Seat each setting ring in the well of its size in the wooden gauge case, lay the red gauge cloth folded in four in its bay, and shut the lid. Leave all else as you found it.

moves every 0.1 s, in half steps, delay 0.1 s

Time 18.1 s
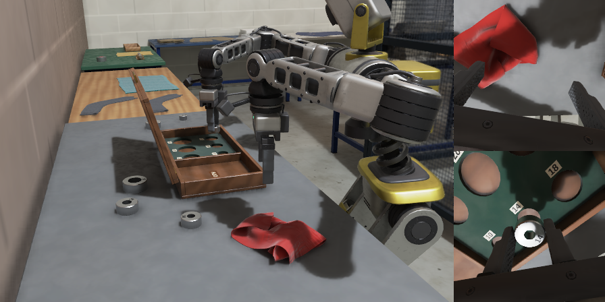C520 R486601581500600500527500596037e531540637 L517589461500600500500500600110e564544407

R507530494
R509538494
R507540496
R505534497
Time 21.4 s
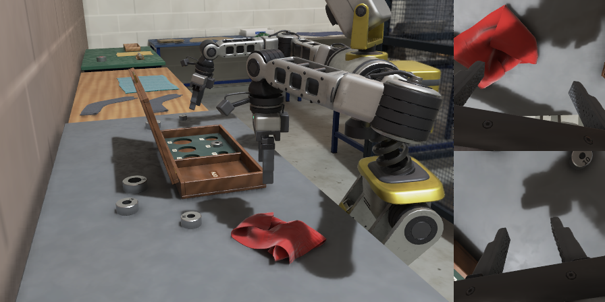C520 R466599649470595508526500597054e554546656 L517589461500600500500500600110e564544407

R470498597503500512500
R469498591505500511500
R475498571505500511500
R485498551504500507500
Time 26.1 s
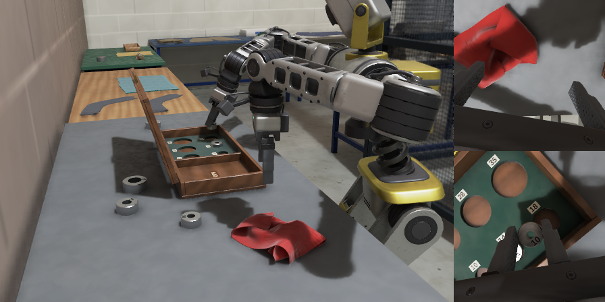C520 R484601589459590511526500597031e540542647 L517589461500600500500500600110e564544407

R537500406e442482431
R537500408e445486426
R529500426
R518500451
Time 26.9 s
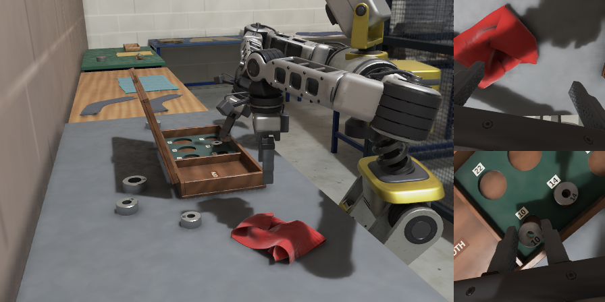C520 R494601561459591511526500597031e523537626 L517589461500600500500500600110e564544407

R494514501
R488528503
R487538505
R489538505
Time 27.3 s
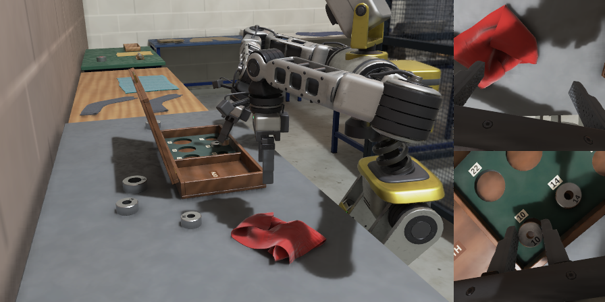C520 R493605562459591511526500597031e523539626 L517589461500600500500500600110e564544407

R494532501
R498522500
R500520500
R500520500
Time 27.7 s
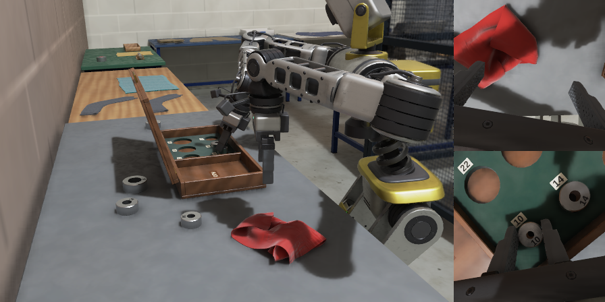C520 R492611562459591511526500597031e522543626 L517589461500600500500500600110e564544407

Re497504497
R496510501
hold
hold
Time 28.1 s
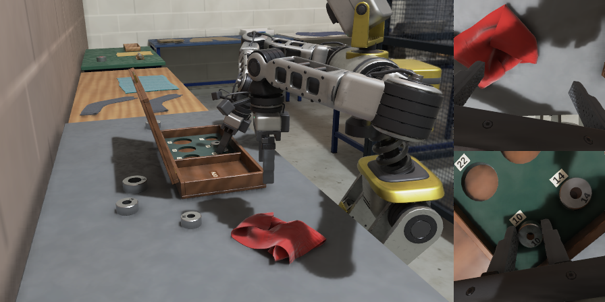C520 R492613562459590511526500597031e521543625 L518589461500600500500500600110e564543407

R498500500
hold
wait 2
R500500500
hold
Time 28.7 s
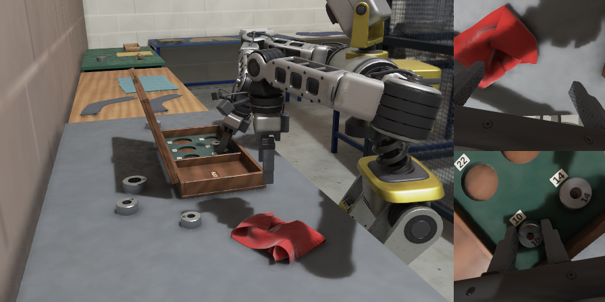C520 R492613562459591511526500597031e521543625 L517589461500600500500500600110e564543407

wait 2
R500500500500500500510
R500500500500500500508
hold
R498486500
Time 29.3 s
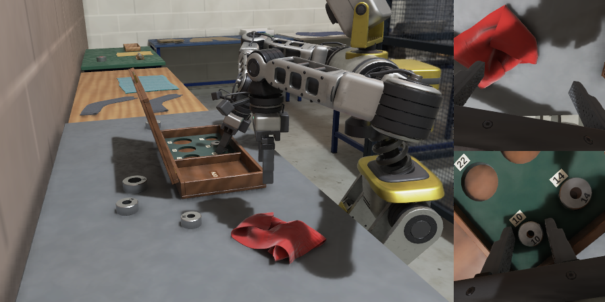C520 R492613562459591511526500597040e521543625 L517589461500600500500500600110e564543407

R496464501500500500540
R490448510
R483438524
R469452546500500502500
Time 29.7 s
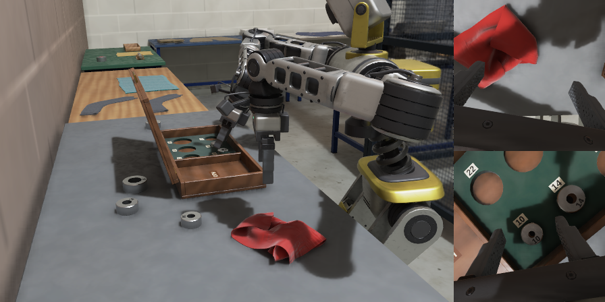C520 R491606563459590511526500597079e523540627 L517589461500600500500500600110e564543407

R452478568501500504500
R441496583503500503500e540502553
R439502587503500503500
R441500585501500504500
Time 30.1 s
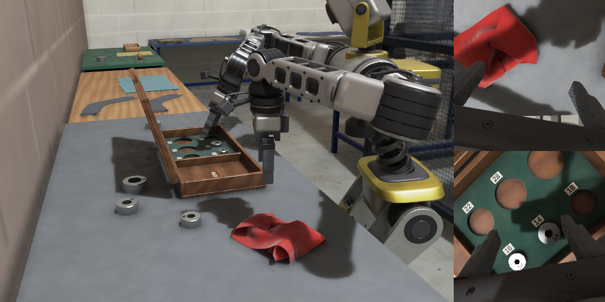C520 R481599577457590511526500597079e531539637 L517589461500600500500500600110e564544407

R441500585501500504500
R439500587501500506500
R439500587
R439500585501500504500e518502515
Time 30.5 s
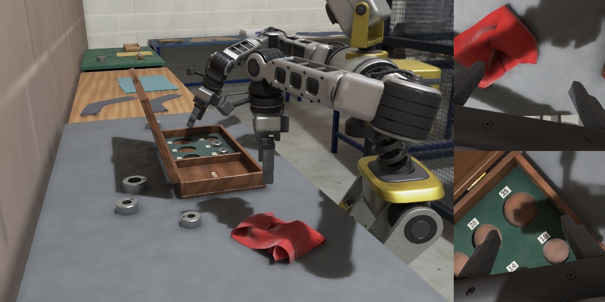C520 R468599596454588512526500597079e538542645 L517589461500600500500500600110e564544407

R441500585501500506500
R441498585
R441500585501500504500
R439500585501500506500
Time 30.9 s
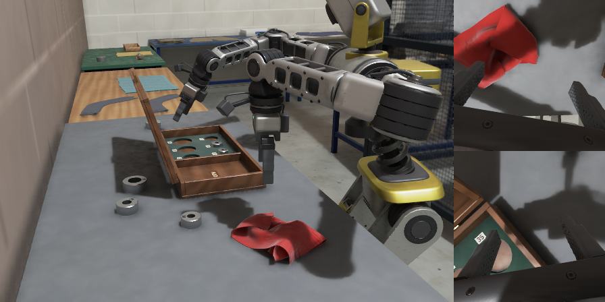C520 R455599616452587513526500597079e541544648 L517589461500600500500500600110e564544407

R439500587
R439498585501500504500
R439500583501500506500e475508481
R449500573503500505500e475506479
